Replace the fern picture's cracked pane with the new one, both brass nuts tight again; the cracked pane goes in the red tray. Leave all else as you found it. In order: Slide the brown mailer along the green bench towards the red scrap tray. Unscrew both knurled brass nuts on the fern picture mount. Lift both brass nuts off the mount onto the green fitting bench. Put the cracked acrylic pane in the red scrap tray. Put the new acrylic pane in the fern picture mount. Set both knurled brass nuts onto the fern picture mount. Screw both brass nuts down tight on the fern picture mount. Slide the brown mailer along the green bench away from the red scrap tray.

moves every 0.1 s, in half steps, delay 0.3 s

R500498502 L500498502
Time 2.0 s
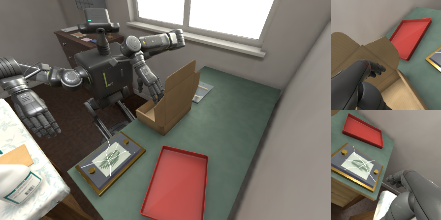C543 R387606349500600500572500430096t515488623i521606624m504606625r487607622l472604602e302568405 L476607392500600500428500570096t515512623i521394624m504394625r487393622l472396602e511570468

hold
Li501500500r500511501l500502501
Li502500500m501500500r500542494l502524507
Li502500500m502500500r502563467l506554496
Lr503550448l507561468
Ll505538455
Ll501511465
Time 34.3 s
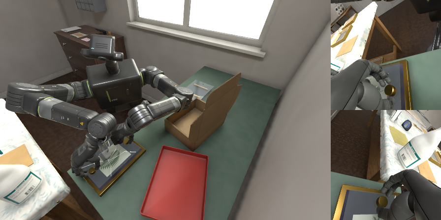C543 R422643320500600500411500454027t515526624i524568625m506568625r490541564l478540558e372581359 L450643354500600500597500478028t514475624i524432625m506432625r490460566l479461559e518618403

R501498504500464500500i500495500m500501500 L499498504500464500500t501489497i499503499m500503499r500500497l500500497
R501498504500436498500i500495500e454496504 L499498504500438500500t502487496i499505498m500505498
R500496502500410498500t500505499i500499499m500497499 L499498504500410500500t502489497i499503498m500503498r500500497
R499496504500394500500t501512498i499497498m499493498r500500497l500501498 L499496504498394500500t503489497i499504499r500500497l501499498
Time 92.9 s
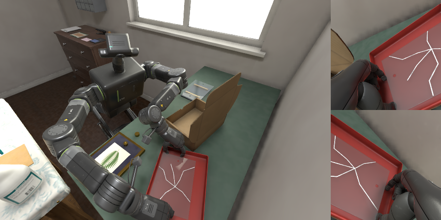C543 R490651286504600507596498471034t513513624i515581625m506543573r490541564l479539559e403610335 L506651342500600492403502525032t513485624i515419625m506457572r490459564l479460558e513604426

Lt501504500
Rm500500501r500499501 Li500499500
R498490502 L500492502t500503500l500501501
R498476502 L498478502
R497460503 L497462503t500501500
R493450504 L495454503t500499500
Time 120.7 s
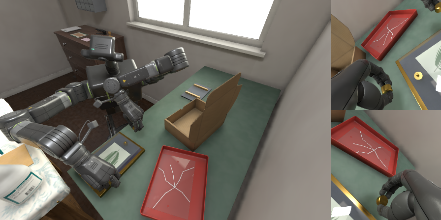C543 R447636307500600500592500460018t515529625i524561626m506562626r490542556l478541551e354606349 L459638370500600500420500560010t515464623i523440625m506439624r490458556l478459551e508574416

R446510533500470502500t501514496 L478504464
R464514524502484502500m499492497 L487510478498498500500
R483510514 L494508491
hold
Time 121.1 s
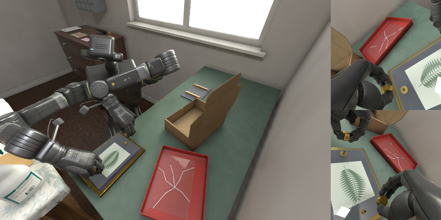C543 R427634317501600499600499505017t515530624i524561625m507562625r490543556l478541551e341610351 L451634358500600501417500555009t515464623i523440625m506439624r490458556l478459551e498575410

hold
R500498502
hold
hold
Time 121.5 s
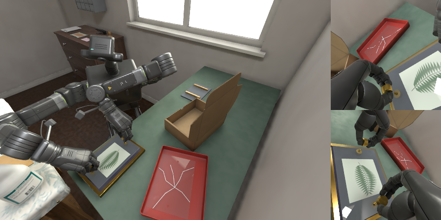C543 R423636320500600500599500512017t515530624i523561626m506562625r490543556l478541551e338612353 L449636354500600500416500555009t515464623i523440625m506439624r490458556l478459551e496577408

hold
R500498502
L501496504
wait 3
L507498515
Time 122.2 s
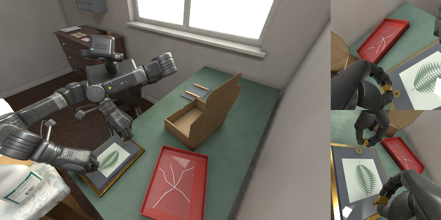C543 R422636319500600500599500512017t515530624i523561626m506562625r490543556l478541551e338613353 L449636355500600500416500555009t515464623i523440625m506439624r490458556l478459551e496577408

L515502531
L524504554
L530506569e539486528
L534508578
L535512580
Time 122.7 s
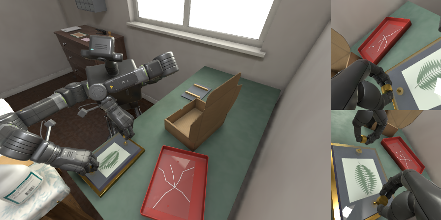C543 R422636319500600501599500512017t515530624i523561626m506562625r490543556l478541551e338613353 L450636357500600500416500555009t515464623i523440625m506439624r490458556l478459551e498576409

L529524567
L524538550
L512548528
L505548513
